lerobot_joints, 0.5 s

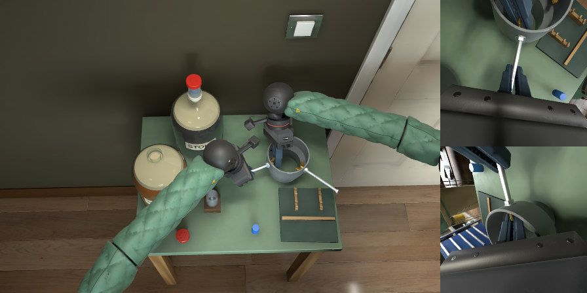R joints 87 11 -94 67 -59 100 140, 807 99 82, -58 7 -81, 81 15 -57, 3. L joints 81 53 -85 105 -83 65 -31, 790 190 85, 8 -45 -89, -98 -19 0, 8. Torso joints 552. Base. Camera 299 372 1297, 44 -8 -90, -19 -98 0
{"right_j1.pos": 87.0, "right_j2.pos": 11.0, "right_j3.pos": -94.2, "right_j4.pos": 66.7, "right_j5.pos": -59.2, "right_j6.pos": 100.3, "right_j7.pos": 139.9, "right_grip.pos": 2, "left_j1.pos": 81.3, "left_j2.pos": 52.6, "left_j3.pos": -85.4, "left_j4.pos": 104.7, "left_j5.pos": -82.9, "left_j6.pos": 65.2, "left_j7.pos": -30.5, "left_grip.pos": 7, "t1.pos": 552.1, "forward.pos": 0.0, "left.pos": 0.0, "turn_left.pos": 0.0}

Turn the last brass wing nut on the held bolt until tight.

{"right_j1.pos": 86.9, "right_j2.pos": 10.9, "right_j3.pos": -94.1, "right_j4.pos": 66.5, "right_j5.pos": -58.9, "right_j6.pos": 100.5, "right_j7.pos": 139.8, "right_grip.pos": 16, "left_j1.pos": 81.3, "left_j2.pos": 52.7, "left_j3.pos": -85.3, "left_j4.pos": 104.7, "left_j5.pos": -82.9, "left_j6.pos": 65.2, "left_j7.pos": -30.5, "left_grip.pos": 0, "t1.pos": 552.3, "forward.pos": 0.0, "left.pos": 0.0, "turn_left.pos": 0.0}
